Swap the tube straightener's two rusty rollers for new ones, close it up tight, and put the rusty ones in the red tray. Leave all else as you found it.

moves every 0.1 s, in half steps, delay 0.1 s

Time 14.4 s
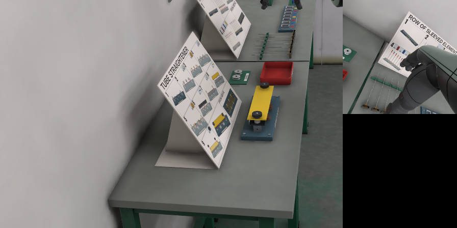C527 R592671792500600500409500541115t519487648i527625649m505626650r484626645e629635702

hold
B495500500
B483500500
B470500500
B462500500
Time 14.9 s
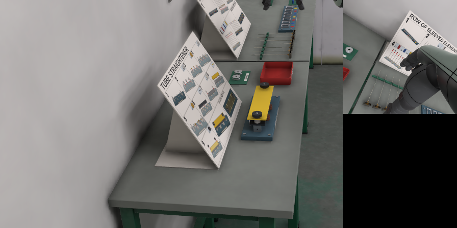C527 R597672790501600500409501541115t519487648i527625649m505626650r484626645e635635699

B461500500
B469500500
B483500500
hold
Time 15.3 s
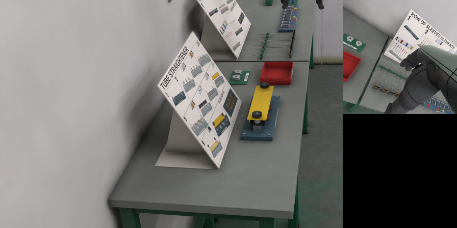C527 R612671784499600500409499541115t519487648i527625649m505626650r484626645e648636693

hold
hold
hold
R505496497
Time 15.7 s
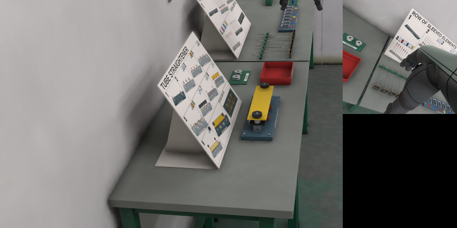C527 R610671784500600500409500541115t519487648i527625649m505626650r484626645e647635693

R502504499
R496522500e500520500
R496538500e500538500
R500542500e500544500
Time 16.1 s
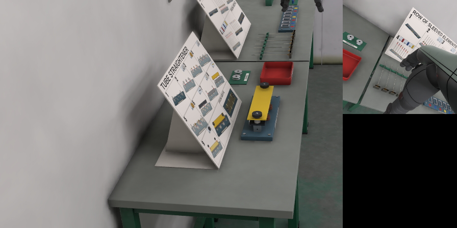C527 R610676784500600500409500541115t519487648i527625649m505626650r484626645e647640693

R503534501e501538502
R502522499e501528502
hold
hold
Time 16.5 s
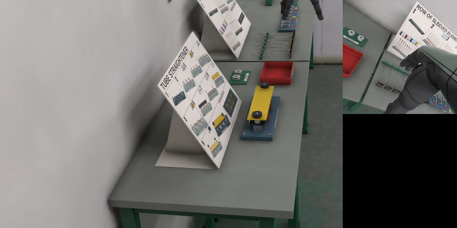C527 R610681784500600500409500541115t519487648i527625649m505626650r484626645e647646694

hold
hold
R500502500
Ri499500500m500496500
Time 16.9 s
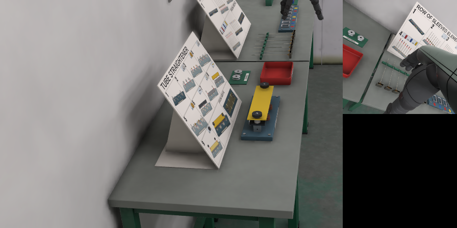C527 R610681784500600500409500541115t519487648i527625649m505626650r484626645e647646694

Ri497500500m500472496r500482501
Ri494500500m501440475r500449490
Ri494500499m502438453r502426457
Rm502460449r503443438
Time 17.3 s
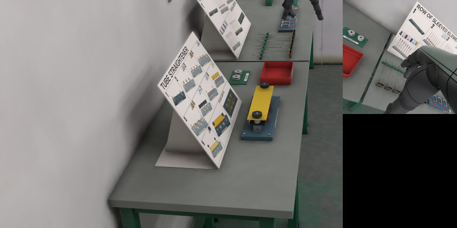C527 R610681784500600500409500541090t519487648i522624649m506568626r484573633e647646694

Rm502485469r503475447
Ri499504499r501497474
Rm501498493r500501492
R499500498t500501500i499500500
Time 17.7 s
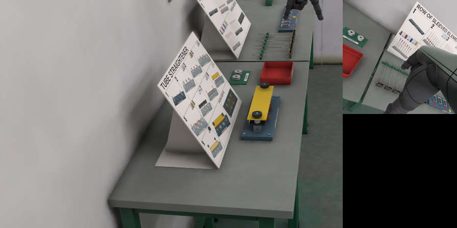C527 R610681784500600500409500541082t520487647i520624649m508553594r487548581e647646693

R492502484t500504501i500493501
R483504466t500507501i500489501
R470508444500502500500t500510501i500489500
R459510427t500511501i500490500
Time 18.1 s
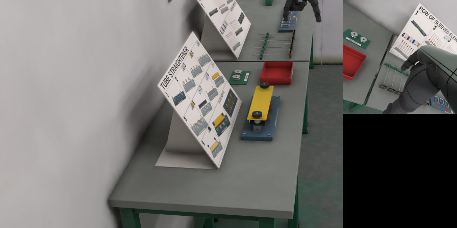C527 R606682777500600500409500542069t520494649i520613650m508553589r486549580e646652688

R455512418t500511500i500490500
R451512415498502501500t500511500i500490500
R451512415t500510500i500490500
R453512414t500510500i500489500
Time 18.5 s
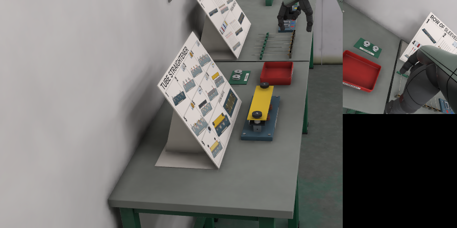C527 R597685758500600501410499543049t520508649i520600650m508553589r486549580e642663673

R453512414498502501500t500510500i500489500
R453512414t500509500i500490500
R453512414t500509500i500495500
R454512416500502500500t500501500
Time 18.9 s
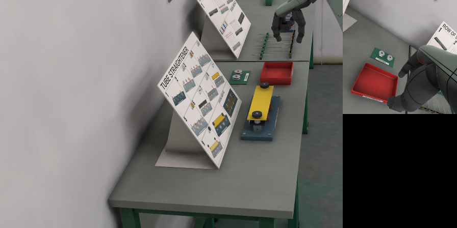C527 R588687741499600501410499544034t520518649i520589650m508552589r486549580e641670662

R454512416t501516497i502482496m500500498r500500498
R453512414t500500499i500499500m499500500r501500500
R453512414498502501500t499502500r500500501
R454512416t499498501r500500501
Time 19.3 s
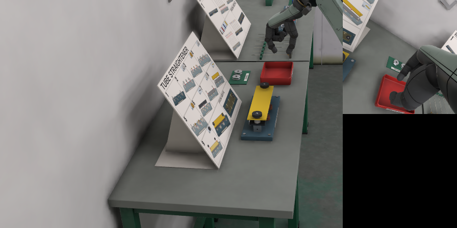C527 R576690719499600501411499546025t520524648i520584650m508552589r487548580e640677644

R454512416m500500501
R454512416499502503500
R455510418
R456510421
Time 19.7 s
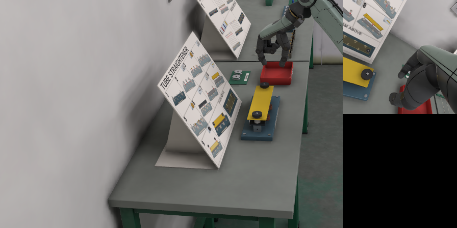C527 R567692700499600501412498547025t519526649i520587650m508552590r487549580e642679632

R464508437
R475508454500502500500
R486504476
hold
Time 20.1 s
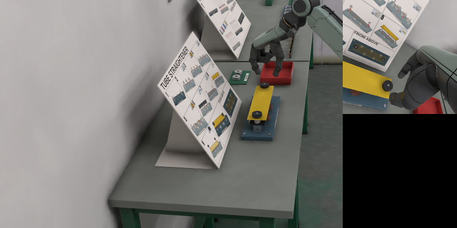C527 R561694690499600502413498548025t519526649i520587650m508552590r487549580e644680627

hold
hold
hold
hold
hold
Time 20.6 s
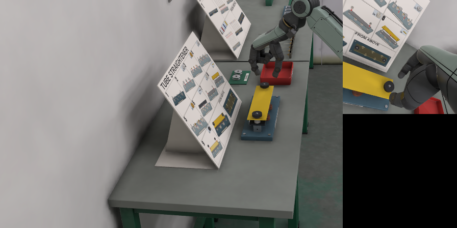C527 R561694690499600501412498548025t519526649i520587650m508552590r487549580e644680627

R495510498
R487522497
R489528496498502501500
R495526498
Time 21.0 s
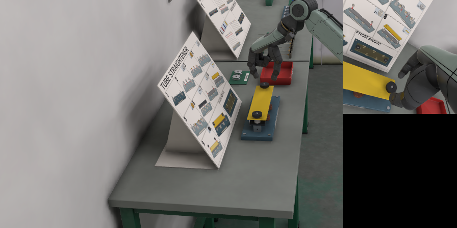C527 R559698689499600501413499549025t519526649i520587650m508552590r487549580e644680626

R497526499
R500524500t500502500i499499500
R500516500t500505500i500495500
R500506500t500509500i500492500
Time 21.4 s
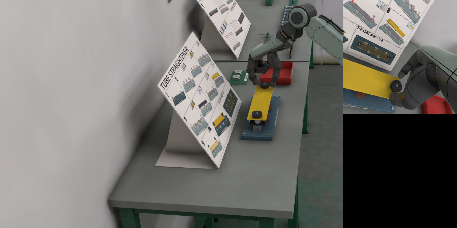C527 R559702689498600500413499549024t520527649i520587650m508552590r487549580e645681625

R500502500t500510500i501489500
Rt500504499i500496499m500500499r500500499
Rt501509498i501491498m500500497r500500497
Rt501515495i502486495m500499496r500500496
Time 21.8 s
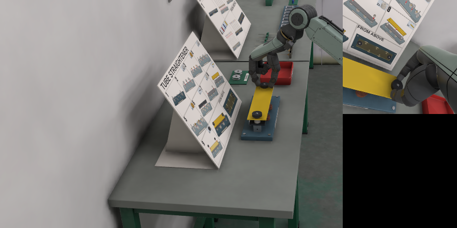C527 R559703689498600500413498549012t520534648i520578650m508553589r487549579e646681624

Rt501517495i502485495m500500496
Rt501518495i502484495m500500496r500500497
Rm500500496r500500497
Rm500500496r500500497
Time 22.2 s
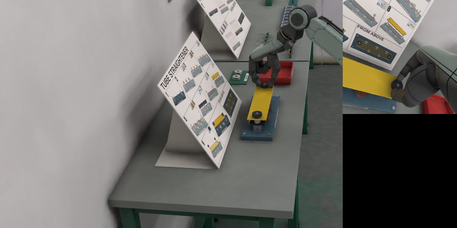C527 R559703689498600500413498549010t520535648i521576649m508552584r487549575e646681624

Rm500500496r500501497
Rm500500496r500501497
hold
R498498501m500500497r500501497
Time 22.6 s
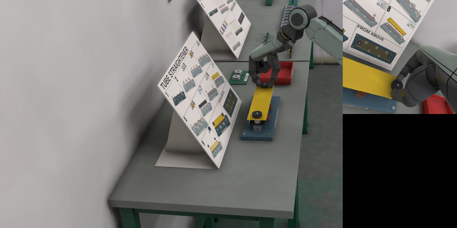C527 R559703689498600500413498549010t520535648i521576649m508552579r487550571e646681624

hold
Rm500501498r500501497
hold
hold
R498498501500484500500
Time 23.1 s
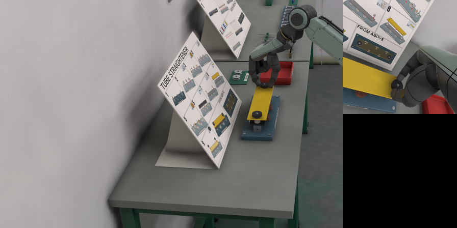C527 R559703689498600500413498549011t520535648i521576649m508553576r487551567e646681624

R498498501500468500500
R498498501500462500500
R498498501500462500500
R498498501501462502500
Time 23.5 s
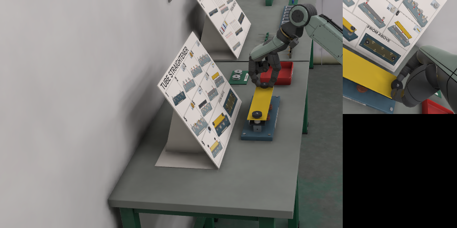C527 R559703689499600500404499528011t520535648i521576649m508553576r487551567e643680628

R498498501501460502500
R498498501500460500500
R498498501500462500500
R498498501498462501500
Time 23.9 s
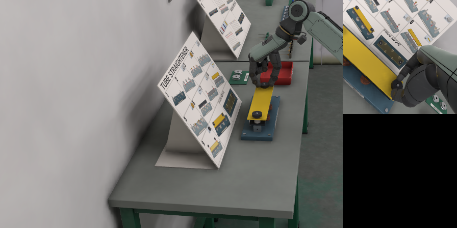C527 R559703689498600500400498499011t520535648i521576649m508553576r487551567e640679634

R498498501498462501500
R498498501500462500500
R497498499500464500500
R497498499499478498500
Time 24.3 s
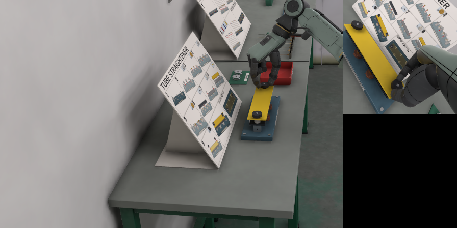C527 R559703689498600500404498471011t520535648i521576649m508553576r487551567e636677640

hold
hold
hold
R498498501
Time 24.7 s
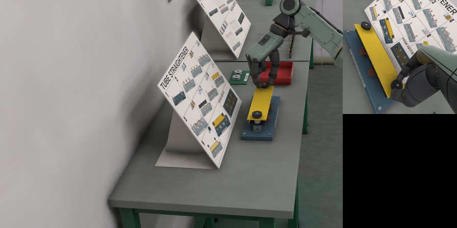C527 R559703689499600499406499465011t520535648i521576649m508553576r487551567e635676641

hold
hold
R500500500
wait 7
Rt501513497i502490498r500501500
Rt500504499i500497499r500501500
Rt500499500i500501500r500499500
Rr500499500
Rt500499500
Ri500501500
Rt500497500i500503500
Rt500492500i499508500m500499503r500499504
Rm500499508r500499506
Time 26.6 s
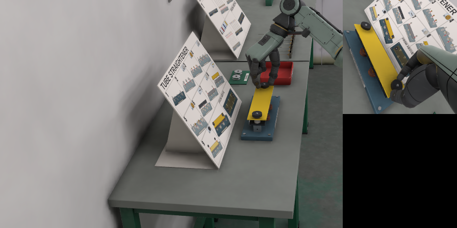C527 R559703689499600499406499465016t520531648i521580649m508553576r487551567e635676641

Rt500496500m500498509r500498509
Rm500500507r500499507
Rm500501506r500499506
R503500501m500500503
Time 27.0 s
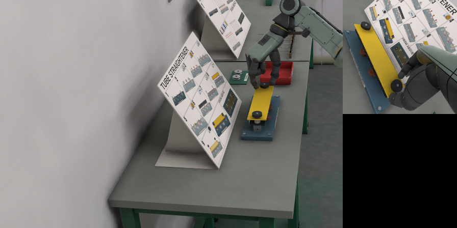C527 R559703689499600499406499465025t520525648i520586649m508552586r487548577e635676641

R511498504m500500503r500500502
R521496503501500497500
R529498490m500501501
R533500481
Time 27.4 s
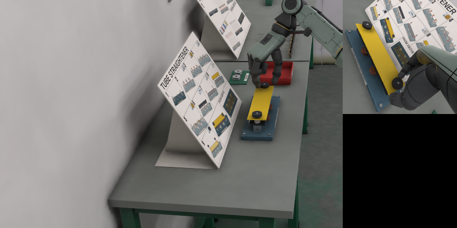C527 R561702690499600500406499465025t520525648i520587650m508552589r487548579e636677641

R540500491i500496500
R543500510i501493500
R529500532i500491500
R512500547i499489499
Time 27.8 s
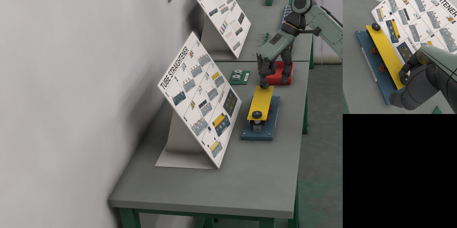C527 R570702688500600500407499464027t520525648i521591651m508553589r487548580e640678639

R487500551502502499500i498492499
R468500538i498500500
R460500509i499503500
R462498486i499504500
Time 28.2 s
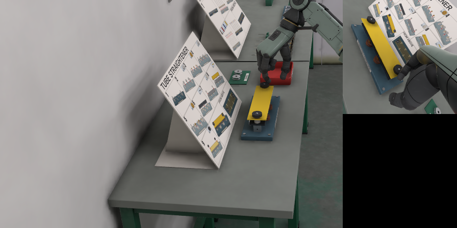C527 R566703697500600499406500465023t520525648i520581650m508553589r487548580e636675645

R472498467i499507501
R488500454i499509501
R513502449i499505500
R531500464
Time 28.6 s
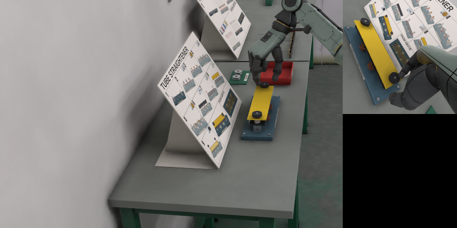C527 R561702692500600500406500465026t520526648i519589650m508553589r487548580e635676642

R543500488i500497500
R542502513i501495500
R528502533i501492499
R511502546i500489499
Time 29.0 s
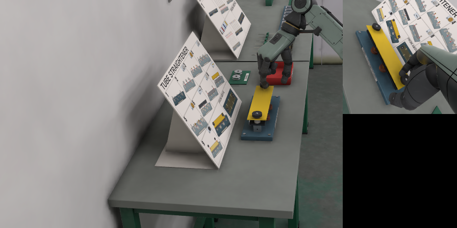C527 R570702688499600500407499464029t520525648i521595651m508553589r487548580e640678639

R487500551i498489499
R469500551i496492499
R457502521i496502500
R457502490i497504500
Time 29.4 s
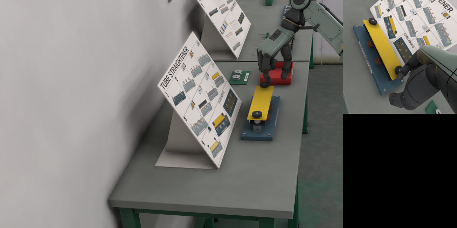C527 R567702697500600499407500464022t520525648i521581649m508553589r487548580e636675645

R471498465i498506501
R490498453i498508501
R512500452i498504500
R530500467
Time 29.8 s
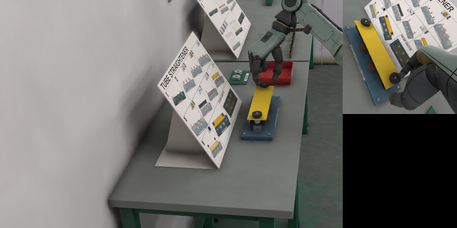C527 R562702690500600500406500465027t520526648i519590650m508553590r487548580e637677640

R541500488
R543500510i500494499
R531500531i500490499
R514500547i500487499
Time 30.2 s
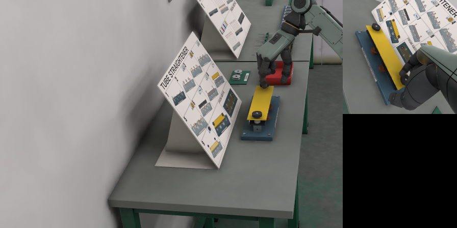C527 R569702688500600500407500464029t520526648i520596650m508553589r487548580e640678639

R489500555i498487499
R469502555i495488498
R457502526i496500500
R457502490i498503500
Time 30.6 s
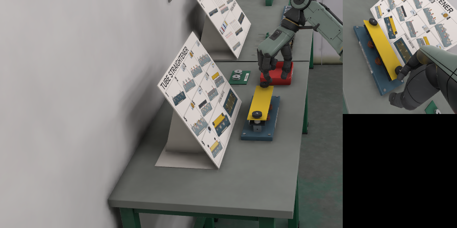C527 R567702697500600499407500464022t520525648i520580649m508553589r487548580e636675645

R473496464i499505501
R493496454i499508501
R514500453i499503500
R530500467
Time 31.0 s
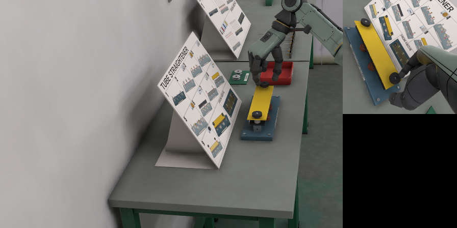C527 R561702691500600500406500465026t520526648i519589650m508553589r487548580e635676642

R541502488
R543502510i501494499
R531500531i501491499
R514500547i500488499
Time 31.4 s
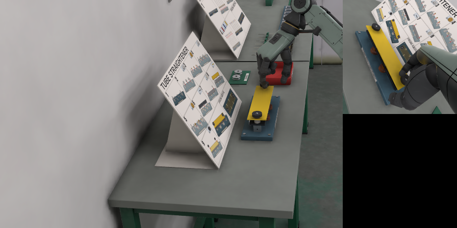C527 R569702688500600500407500464029t520526648i521594650m508553589r487548580e640678639

R490500552i498489499
R470500553i496491499
R458502523i497501500
R457502490i497504500
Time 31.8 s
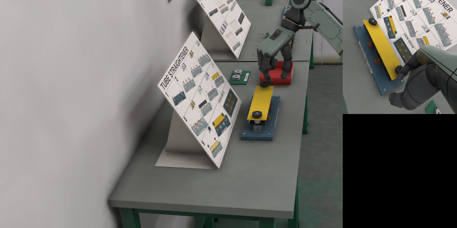C527 R568702696500600499407499464021t520525648i521579649m508553589r487548580e637676644

R473498464i498507501
R488498457i498509501
R496502466i499505500
Ri499500500
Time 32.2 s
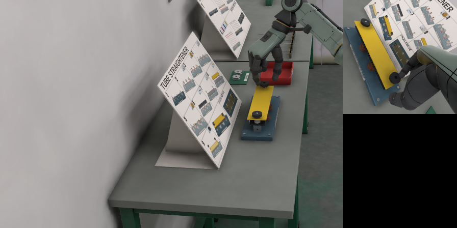C527 R561702691500600500406500465026t520526648i519589650m508553590r487548580e635676642

R504500498i499499500
Ri500498500
Ri500497500
Ri500496499
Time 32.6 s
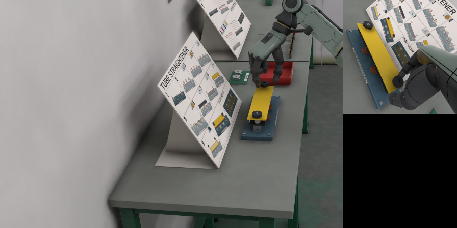C527 R561702690500600500406500465027t520525648i519590650m508553589r487548580e636676641

Ri500495499
hold
R504500496i500495500
R518498482i500495500
R521498470i500494500
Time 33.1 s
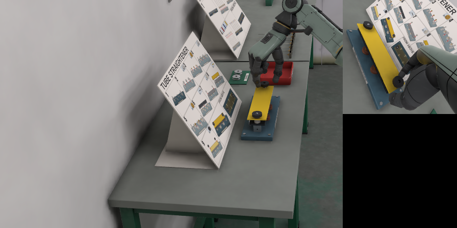C527 R562702689500600500406500465026t520525648i519589650m508553589r487548580e637677640

R485498474i501493499
R445500492i501493499
R436500529i500501500
R458500554
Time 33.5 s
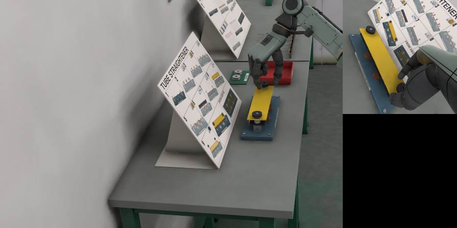C527 R557702686500600500406500465025t521524649i520583650m508553589r487548580e633676642

R511498544t495506499i500503500
R556498514t496508499
R566498472t499503500
R540498446t500500501
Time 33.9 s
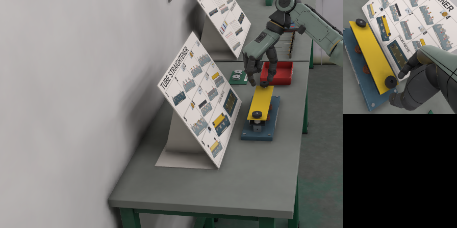C527 R561702692500600500406500465025t519526648i520587650m508553589r487548580e636676642

R487502455i501495500
R444502486t501499500i501494500
R436502529i500499500
R460500555
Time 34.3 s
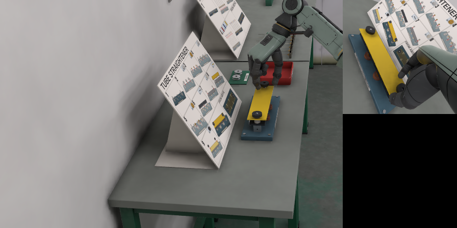C527 R556702686500600500406500465027t521524649i520587650m508553589r487548580e633676642

R511498546t495506499
R555500513t496508499
R564500471t499503500
R540498446t500501500
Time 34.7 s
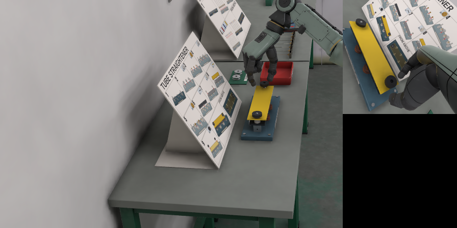C527 R559702693500600500406500465025t519525649i520587650m508553589r487548580e634675644

R488500457
R443500488t501499500i500495500
R436502529i500499500
R460502554
